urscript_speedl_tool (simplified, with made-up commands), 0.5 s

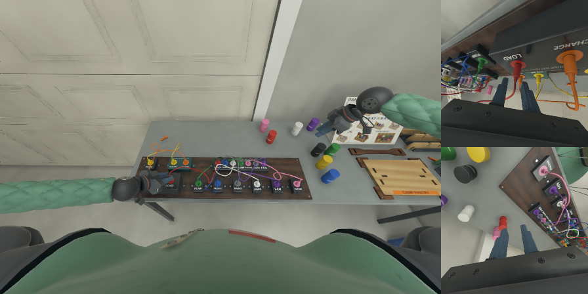R 448 512 453, -30 94 17, -51 0 -86, 27. L -259 687 313, 45 70 55, -78 0 63, 27. Base. Head 0 54. Camera 814, 0 81 58, 100 0 0

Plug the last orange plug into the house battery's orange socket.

right: speedl(in_tool([0.000, 0.000, 0.000, 0.00, 0.00, 0.00]), a=5)
right: rq_move(192)
left: speedl(in_tool([-0.026, 0.008, -0.044, 0.11, 0.13, 0.12]), a=5)
left: rq_move(191)
set_base([0.000, 0.000, 0.000])
set_head([0.00, 0.00])
